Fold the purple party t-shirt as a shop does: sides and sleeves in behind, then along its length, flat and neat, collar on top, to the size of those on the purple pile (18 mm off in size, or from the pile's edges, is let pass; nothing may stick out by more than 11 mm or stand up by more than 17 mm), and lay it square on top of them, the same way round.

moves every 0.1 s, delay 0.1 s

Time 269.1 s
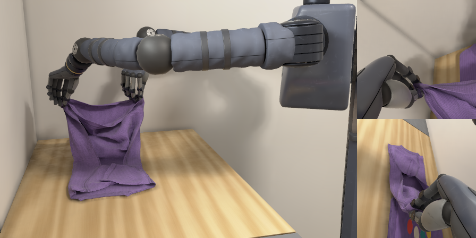C513 R463560589493600499474497403000t514540623i521548625m504548625r487547622l472549609e540521647 L405560576473596506561522424000t515455624i520441626m503454625r488453622l472451609e485517493

R498506512 L497506512
R498503508 L499504508
L500501504501500500500
L500500501
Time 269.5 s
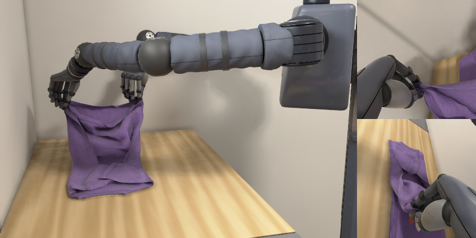C513 R462562594493600499473497404000t514540623i521548625m504548625r487547622l472549609e541523648 L404563581472596507562524425000t515455624i520441626m503454625r488453622l472451609e485519499

hold
R500500500
hold
R500500500500501500500
hold
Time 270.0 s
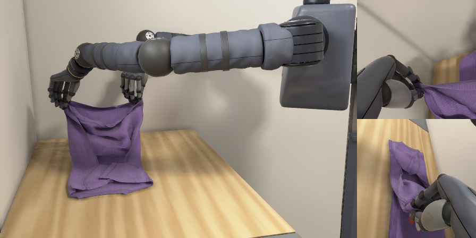C513 R462562594493600499473497404000t514540623i521548625m504548625r487547622l472549609e541523648 L404563581472596508562524425000t515455624i520441626m503454625r488453622l472451609e485519499

R501500500
R501503500e501502501 L500502500e500500499
R500510500e500508501 L500509500e500507500
R500517501e500517500 L500517500e500517499
